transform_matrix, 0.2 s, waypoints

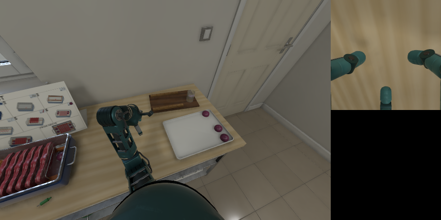R 478 158 120, 21 2 -98, -89 41 -18, 68, tips 0 -42 153, 38 22 152, -36 21 152. Base. Head 0 47. Camera 110 0 639, 68 0 -73, 0 -100 0
matrix: -0.401 -0.893 0.206 0.478 -0.911 0.413 0.016 0.158 -0.099 -0.181 -0.978 0.120; gripper: 0.068; thumb: 0.000 -0.042 0.153; index: 0.038 0.022 0.152; middle: -0.036 0.021 0.152
base: 0.000 0.000 0.000
head: -0.001 0.821

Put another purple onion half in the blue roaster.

matrix: -0.528 -0.817 0.230 0.489 -0.843 0.538 -0.026 0.106 -0.103 -0.208 -0.973 0.120; thumb: 0.000 -0.042 0.152; index: 0.037 0.021 0.153
